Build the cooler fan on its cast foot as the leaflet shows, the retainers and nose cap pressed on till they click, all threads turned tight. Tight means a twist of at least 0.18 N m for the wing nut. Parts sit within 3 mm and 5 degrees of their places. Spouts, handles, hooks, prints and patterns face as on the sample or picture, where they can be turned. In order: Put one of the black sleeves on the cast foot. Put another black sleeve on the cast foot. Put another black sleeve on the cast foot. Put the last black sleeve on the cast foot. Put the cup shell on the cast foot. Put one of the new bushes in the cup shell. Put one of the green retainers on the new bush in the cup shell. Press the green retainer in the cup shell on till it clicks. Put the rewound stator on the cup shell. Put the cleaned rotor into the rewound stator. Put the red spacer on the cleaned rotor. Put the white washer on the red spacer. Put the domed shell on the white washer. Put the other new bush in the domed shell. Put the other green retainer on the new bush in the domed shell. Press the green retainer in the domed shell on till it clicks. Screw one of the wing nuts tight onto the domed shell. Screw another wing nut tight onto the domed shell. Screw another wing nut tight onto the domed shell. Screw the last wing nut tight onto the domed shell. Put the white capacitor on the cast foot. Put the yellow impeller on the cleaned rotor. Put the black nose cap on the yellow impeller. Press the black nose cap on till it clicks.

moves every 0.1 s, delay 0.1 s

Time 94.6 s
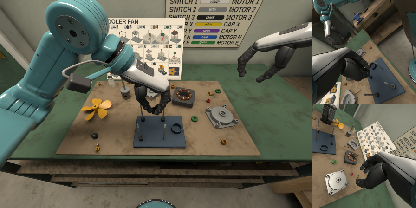C548 R569552327500600500430500571030t515524624i523569625m506569625e625522254 L498564300502600498400501492005t515463624i524445626m506443625e418558301 E500548

L511509490
L504508497
L501503499
hold
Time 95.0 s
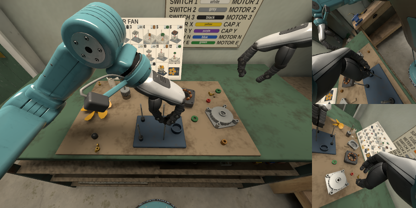C548 R569552327500600500430500571030t515524624i523569625m506569625e626522253 L503566296502600498400502492005t515463624i524445626m506443625e420560302 E500548

hold
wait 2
L499503500
L498506500
L498507500
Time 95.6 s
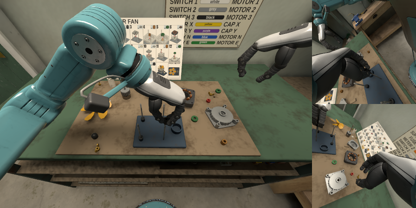C548 R569552327500600500430500571030t515524624i523569625m506569625e625522254 L503567296502600498400502492005t515463624i524445626m506443625e419561301 E500548

L499506500
L500505500
L500505500
L500506500
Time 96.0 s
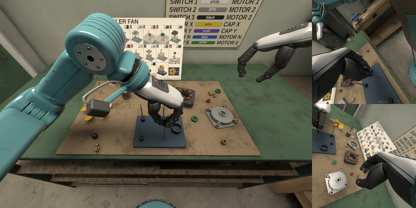C548 R569552327500600500430500571030t515524624i523569625m506569625e625522254 L502569296502600498400502492004t515463624i524445626m506443625e418562301 E500548

L500506500
hold
hold
hold
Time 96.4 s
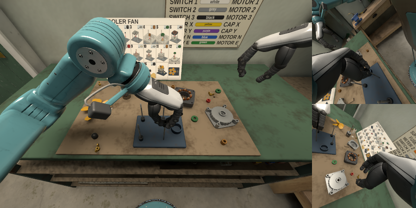C548 R569552327500600500430500571030t515524624i523569625m506569625e625522254 L502570296502600498400502492004t515463624i524445626m506443625e418563301 E500548

L500512500t501484494i497510496m500509496
L500521500t501483494
L500528501
L499530501t502483494
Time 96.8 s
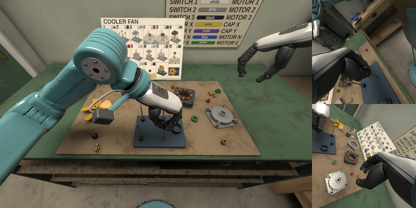C548 R569552327500600500430500571030t515524624i523569625m506569625e626522254 L503575296502600498400502492004t514463624i524445625m506443625e417566299 E500548

L499532501
L500533501
L500531501
L500526501
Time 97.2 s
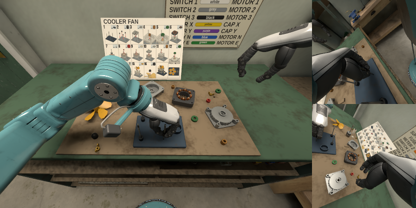C548 R569552327500600500430500571030t515524624i523569625m506569625e626522254 L503587296502600498400502492004t514463624i524445625m506443625e414573295 E500548

L500521501
L499517501
L499514501
L500512501
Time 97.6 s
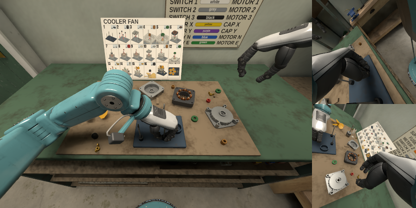C548 R569552327500600500430500571030t515524624i523569625m506569625e625522254 L503592296502600498400502492004t514463624i524445625m506443625e413576293 E500548

L500510501
hold
hold
L499503500t502478491i497512496m500511495
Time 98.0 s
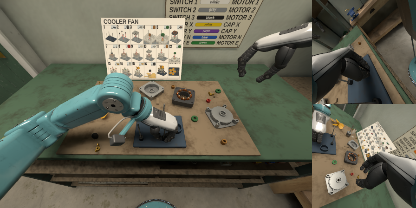C548 R569552327500600500430500571030t515524624i523569625m506569625e626522254 L503593296503600498400503492004t514463624i524445625m506443625e413577293 E500548

L500501500i497511496
L500501500t501493498i499504499m500504499
Lt500501500i500500499m500500499
Lt500502500i500499499m500499499
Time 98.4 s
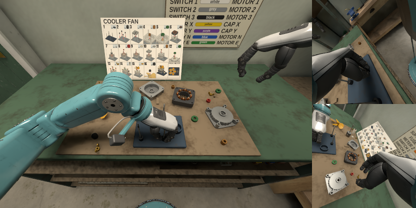C548 R569552327500600500430500571030t515524624i523569625m506569625e625522254 L503593296502600498400502492006t514464624i524444626m506442625e413576293 E500548

Lt500502500i500498500m500498500
Lt500502500i500497500m500498500
Lt500505500i500493500m500495500
Lt501504500i500492500m500494500
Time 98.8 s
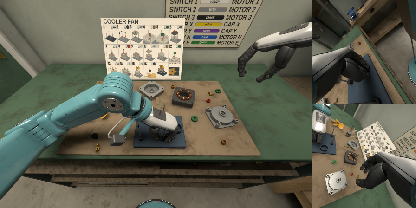C548 R569552327500600500430500571030t515524624i523569625m506569625e625522254 L503593296502600498400502492012t514467624i524441625m506439625e413577293 E500548

Li499494500m500494501
Li500498500m500499501
Li500501500
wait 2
L500492501
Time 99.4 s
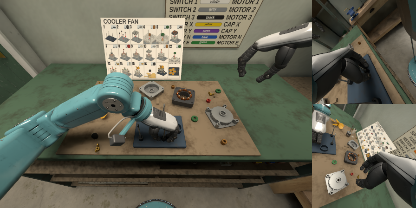C548 R569552327500600500430500571030t515524624i523569625m506569625e625522254 L503593296502600498400502492019t515470624i524436625m506436626e413577293 E500548

L500483501
L500470500
L500460499
L501452500
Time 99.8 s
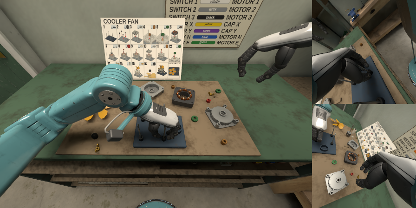C548 R569552327500600500430500571030t515524624i523569625m506569625e625522253 L503584296502600498400502492019t515470624i524437625m506436626e416570297 E500548

L500450502t500503500i500497500m500498500
L498456513500496500500t500509500i500491500m500492500
L495467526500492500500t500514500i500486500m500487500
L493487538500488500500t500517500i500484500m500483500
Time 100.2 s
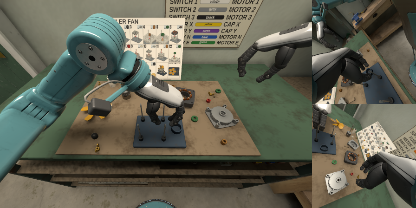C548 R569552327500600500430500571030t515524624i523569625m506569625e625522254 L502565300502600498401502488029t515475624i524431625m506431626e419558302 E500548

L492505546500486501500t500518500i500483500m500482500
L491515550500485501500t500518500i500483500m500482500
L491516551501484501500t500518500i500482500m500482500
L491516551501484501500t500518499i500483499m500483500
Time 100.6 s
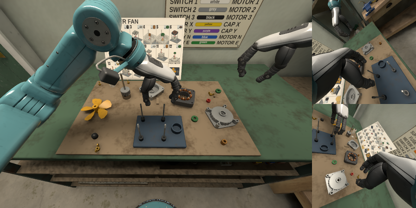C548 R569552327500600500430500571030t515524624i523569625m506569625e625522253 L499567319501600498405501469073t515497625i524409626m506409626e416558301 E500548

L491516550501484500500i500488498m500488499
L491516550501485500500
L492516550502485501500
L492515550502484501500
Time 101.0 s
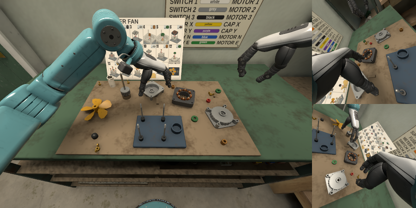C548 R569552327500600500430500571030t515524624i523569625m506569625e626522254 L495573340501600498414500448096t515511623i524397625m506394625e417559301 E500548

L492516549501485501500i500497499
L493521542501487500500
L495525532501490500500
L497524518501494500500
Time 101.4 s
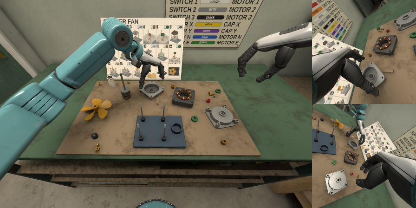C548 R569552327500600500430500571030t515524624i523569625m506569625e625522253 L492581358500600499426500432096t515512623i524395625m506394625e421560302 E500548

L500519507
L501510501
L500504500
hold
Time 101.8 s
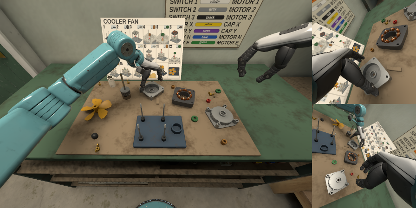C548 R569552327500600500430500571030t515524624i523569625m506569625e625522254 L491587362500600500429500430096t515512623i524395625m506394625e422562301 E500548

hold
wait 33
L500501500
L500505499
L500510499
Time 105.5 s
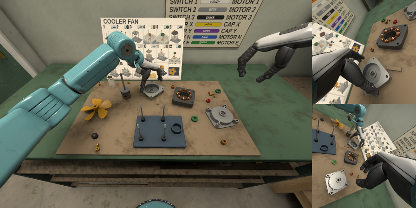C548 R569552327500600500430500571030t515524624i523569625m506569625e625522254 L491588362500600500429500430096t515512623i524395625m506394625e422563301 E500548

L500511500
L500510500
L500509500
L500509500
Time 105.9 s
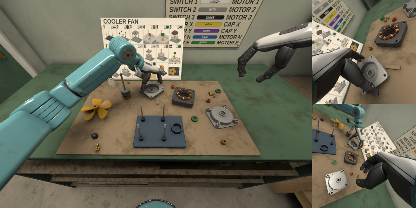C548 R569552327500600500430500571030t515524624i523569625m506569625e625522254 L491592361500600500429500430096t515512623i524395625m506394625e421565300 E500548

hold
L500502500
hold
Lt500491501i500506501m500505500
Li500506501
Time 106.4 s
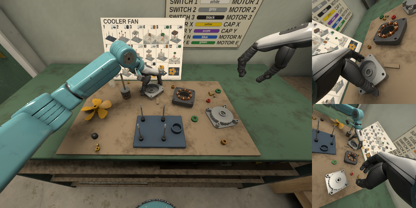C548 R569552327500600500430500571030t515524624i523569625m506569625e625522254 L491594361500600500429500430096t515511623i524395625m506394625e421566300 E500548

Lt500492501i500503500m500506500
Lt500498501i500497499m500505500
Lm500506500
Lt501490502i500499500m500502501
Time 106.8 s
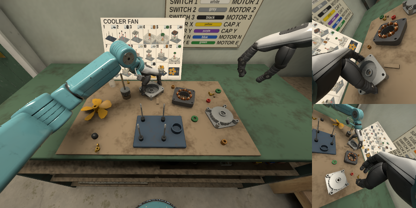C548 R569552327500600500430500571030t515524624i523569625m506569625e625522254 L491594361500600500429500430095t515509623i524399626m506400625e421566300 E500548

Lt501478503i500505502m500506501
Lt501469502i499511503m500511501
Lt500469501i499514503m500515500
Lm500516500
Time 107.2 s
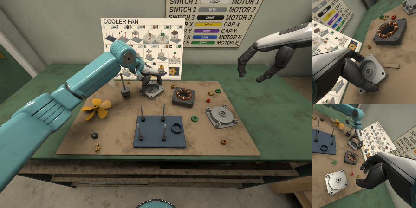C548 R569552327500600500430500571030t515524624i523569625m506569625e625522254 L491594361500600500429500430091t515504625i524398626m506399625e421566300 E500548

Lt500471501
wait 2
L500492500
L500482499e499487504
L501466495501502500500
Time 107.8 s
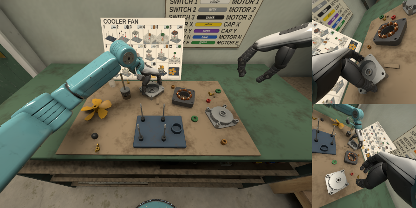C548 R569552327500600500430500571030t515524624i523569625m506569625e625522253 L491592361500600500429500430091t515504625i524398626m506399625e421564301 E500548

L500457488500505500500
L501454477500510500500
L501458467500514500500
L501465459500517500500
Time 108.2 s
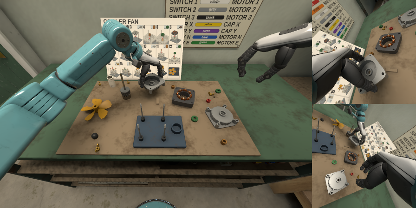C548 R569552327500600500430500571030t515524624i523569625m506569625e625522253 L492575354500600500422500437091t515504625i524398626m506399625e419557302 E500548

L501471454500519500500
L502475453499519500500
L502476452499519501500
L502477452499520500500t499472501i500514503
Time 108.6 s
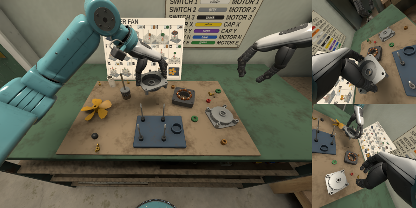C548 R569552327500600500430500571030t515524624i523569625m506569625e625522254 L492563336500600501409500459091t515504625i524398626m506399625e416554302 E500548

L502477452500520500500
L502480452499520500500
L502486453499519500500
L502505461499516500500
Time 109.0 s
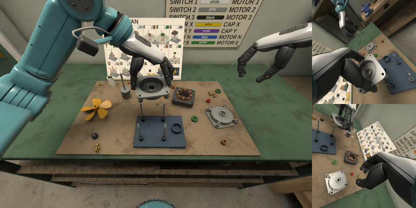C548 R569552327500600500430500571030t515524624i523569625m506569625e625522254 L493555316500600501401500487091t514504624i524398626m506399625e416552302 E500548

L501522471499512500500
L501526484499507500500
L501520494t501472501i499515503
L501511499
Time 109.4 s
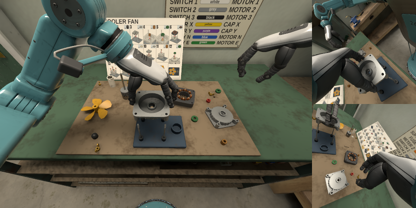C548 R569552327500600500430500571030t515524624i523569625m506569625e626522253 L493562306500600501400500501091t514504624i524398626m506399625e414559300 E500548

hold
hold
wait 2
L499503501498499500500
L498506502t502472501
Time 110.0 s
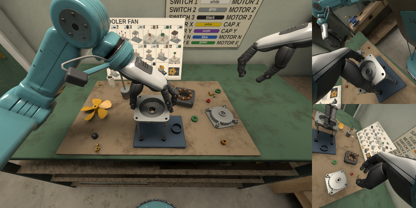C548 R569552327500600500430500571030t515524624i523569625m506569625e625522254 L493564306500600500400500501091t514505624i524399626m506399625e414560300 E500548

L498506501498499500500
L499505500
L500505500
L500505500
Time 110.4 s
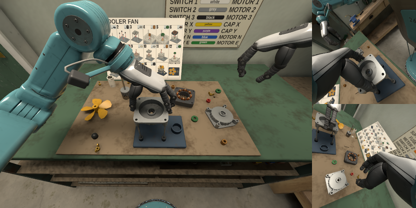C548 R569552327500600500430500571030t515524624i523569625m506569625e625522254 L493566306500600498400500500091t515505624i524399626m506399625e413562299 E500548

L500503500
L500501500
hold
hold
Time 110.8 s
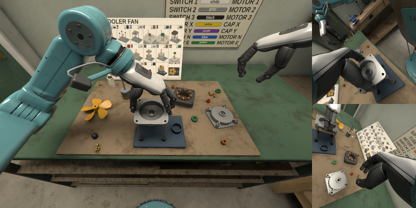C548 R569552327500600500430500571030t515524624i523569625m506569625e625522254 L493568306500600498400500500091t515505624i524399626m506399625e413562299 E500548

L500507500
L500516500
L500522500
L500524500
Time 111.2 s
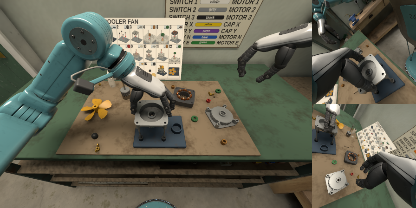C548 R569552327500600500430500571030t515524624i523569625m506569625e625522254 L493572306500600498400500500091t515505624i524399626m506399625e412566297 E500548

L500526500
L500526500
L500520500t503472501i498515503
L500515500
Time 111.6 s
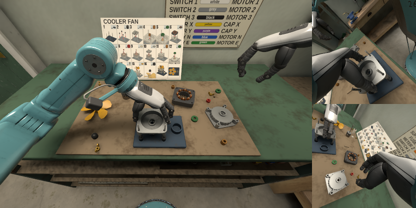C548 R569552327500600500430500571030t515524624i523569625m506569625e625522254 L493583306500600498400500500091t515505624i524399626m506399625e410572294 E500548

L500511500
L500508500
L499504500
L499503500
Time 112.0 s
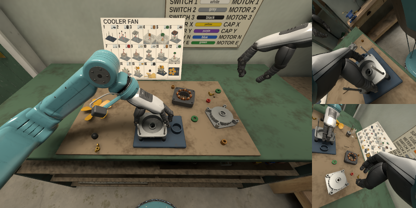C548 R569552327500600500430500571030t515524624i523569625m506569625e625522254 L493586306500600498400500500091t516505624i523398626m506399625e409574293 E500548

Lt500472501
hold
hold
L500501500t501458498i499523504m500523499
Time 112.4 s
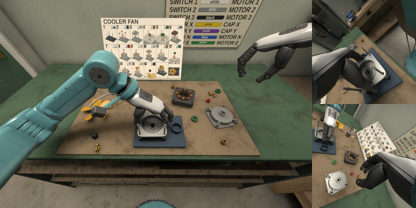C548 R569552327500600500430500571030t515524624i523569625m506569625e625522254 L493586306501600498400501500091t516505624i523398626m506399625e409574293 E500548

Lt501463499i499520503m500520499
L500501500500500500500t500488502i500506502m500507501
Lt500501500i500499500m500499500
L499501500i500498499m500498500
Lt500501500i500497499m500497500
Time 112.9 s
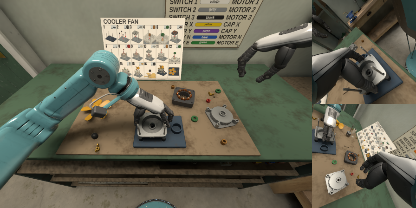C548 R569552327500600500430500571030t515524624i523569625m506569625e625522254 L493586306501600498400501500094t516508624i524398626m506399626e409574293 E500548

Lm500497500
Lt500502500m500496500
hold
hold
hold
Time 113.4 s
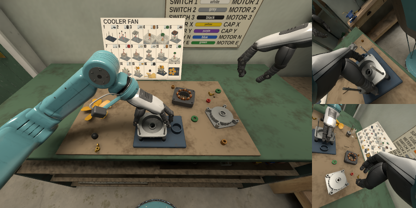C548 R569552327500600500430500571030t515524624i523569625m506569625e625522254 L493586306501600498400501500096t515510624i524397625m506394625e409574293 E500548

hold
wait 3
R499504497500497500500t500501500 L500492500i499499500
R497509492500494500500 L499481500
R494515487500489500500 L495467502500498500500t500501500
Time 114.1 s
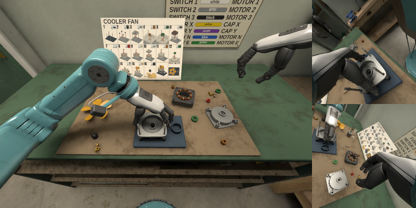C548 R568554325500600500427500568030t515525624i523569625m506569625e626523253 L493583306501600498400501500096t515510624i523396625m506394625e410572294 E500548

R492520483500485501500 L489459504500496500500t500497501i501503501m500502500
R491524480500483501500 L477459508500492500500t500492501i501509501m500508500
R491526478501482501500 L464464511500488500500t500488501i501512501m500512500
R490526478501481501500 L454474514500485500500t500489500i500510500m500512500e465481488
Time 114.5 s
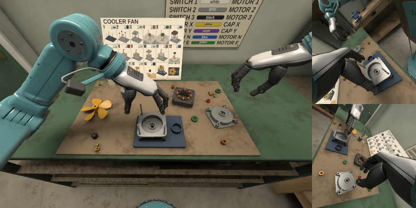C548 R564563318499600501413499550029t515525624i523569625m506569625e628528251 L484567309501600498401501489084t516502625i524405626m506401625e405562296 E500548

R489526478500481501500 L450483516500484501500t499491499i500508499m500512500
R490527478500481501500 L448487517500483501500t499491499i500509499m500512500
R490527477500481501500 L448489517501483501500t500489500i500510500m500512500
R490526478500481500500 L447489517501483501500t500488500i500512500m500512500
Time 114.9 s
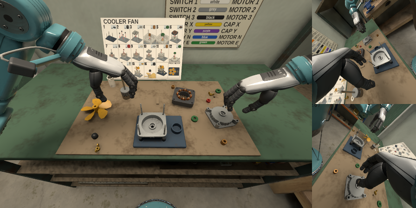C548 R560574308497600501403497524029t515525624i523569625m506569625e629532249 L463560316501600499406500466059t515490624i524417625m506416626e389558287 E500548

R490526478500481500500 L447489517500482501500t500489500i500512500m500512500
R491525480500482501500 L447489517500482500500t500491500i500512500m500512500
R492522482500485501500 L448489517501483501500t500491500i500505500m500505500
R494516486500489500500e500500504 L451490516501484501500t500492500i500506500m500506500
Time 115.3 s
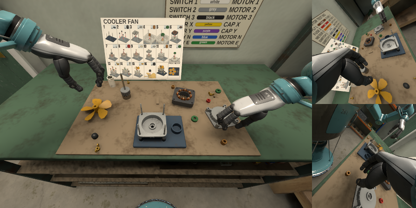C548 R556585300496600501400496499029t515525624i523569625m506569625e629535250 L441556323501600500418500443033t515478625i524430626m506430626e378554277 E500548

R496510491500492500500e499497504 L457491514500486501500t500497500
R498505496 L468493511500489501500t500497499i500503499m500503499
L479495507501492501500t501486496i499508498m500508497
R500500500 L489498504t500499500i501500500m501500500
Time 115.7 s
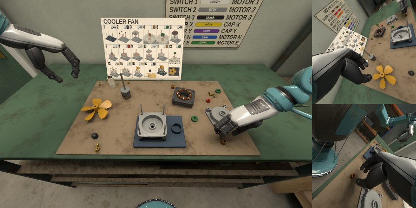C548 R555588297496600500400496492029t515525624i523569625m506569625e629534251 L427553328500600500428500430020t515471623i523435625m506435624e374552272 E500548

L496500501500499500500i500498501m500499501
L500500500
Li500499500
Lm500499500
hold
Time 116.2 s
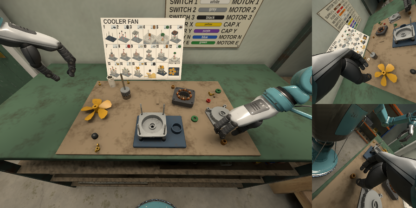C548 R555587297496600500400496492029t515525624i523569625m506569625e629534251 L426552328500600500429500430024t515473624i524434625m506434625e374552272 E500548

hold
R500506497
R500511495
R501515493
R501516494
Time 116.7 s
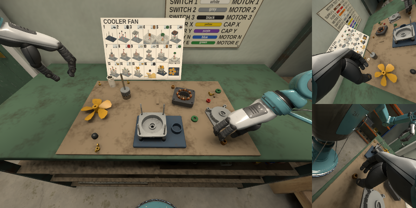C548 R555591296496600500400496492029t515525624i523569625m506569625e629536250 L426552328500600500429500430024t515473624i524434625m506433625e374552272 E500548

R500515495
R500511498
R500506500
hold
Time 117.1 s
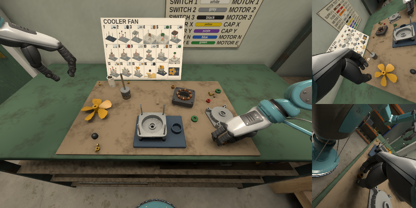C548 R555596295496600500400496492029t515525624i523569625m506569625e629537249 L426552328500600500429500430024t515473624i524434625m506433625e374552272 E500548

hold
R500500500t500502500i500497500m500498500
Rt500504500i500495500m500495500
Ri500495500
Rt500504500i500495500m500495500
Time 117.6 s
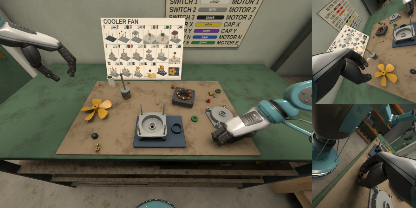C548 R555596295496600500400496492022t515528624i523565625m506565625e629537249 L426552328500600500429500430024t515473624i524434625m506433625e374552272 E500548

Rt500503500i500495500m500495500
Rt500503500i500495500m500495500
Rt500503500i500495500m500495500
Rt500503500i500494500m500495500
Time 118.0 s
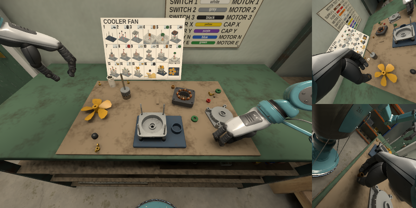C548 R555596295496600500400496492013t515531624i524559626m506560625e629537249 L426552328500600500429500430024t515473624i524434625m506433625e374552272 E500548

Rt500499500i500494500m500495500
Rt500501499i500498499m500499499
Rt501506499i500498499m500499499
Rt501512497i499498498m500498498
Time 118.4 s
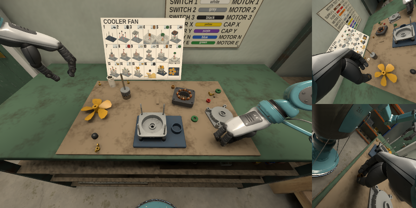C548 R555596295496600500400496492012t515530624i524556626m506557625e629537249 L426552328500600500429500430024t515473624i524434625m506433625e374552272 E500548

Rt501512497i499496498m500497498
Rt501511497i499495498m500495498
Ri499494498
hold
